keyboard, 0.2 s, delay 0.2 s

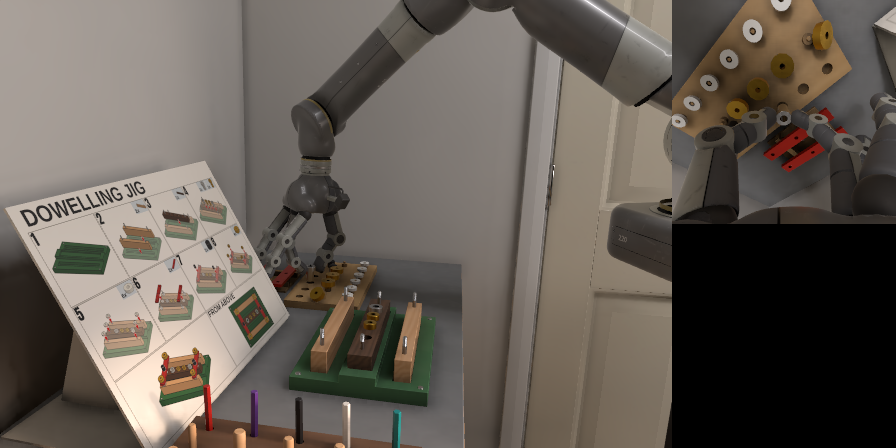R -45 328 1067, -5 100 -3, -84 -5 -54, 16, tips 0 -21 175, 30 108 169, 0 18 177, -30 108 170. Base. Camera 1243, 0 23 97, 100 -2 0

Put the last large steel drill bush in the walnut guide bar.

> d4 r26 s15 e3 x15 index 0 -4 2 ring 0 -1 0
